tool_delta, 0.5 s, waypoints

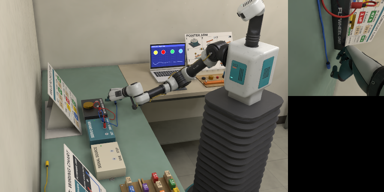R -161 948 1756, -25 62 75, -95 0 -31, 13, tips 17 27 106, 18 67 107, 6 44 74, -10 40 66, -21 40 59. Base. Camera 977, 2 46 89, 100 -4 0

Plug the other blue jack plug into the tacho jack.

R506484509513500510501t500500500i500500500m500500500r500500500l500500500 B500500500
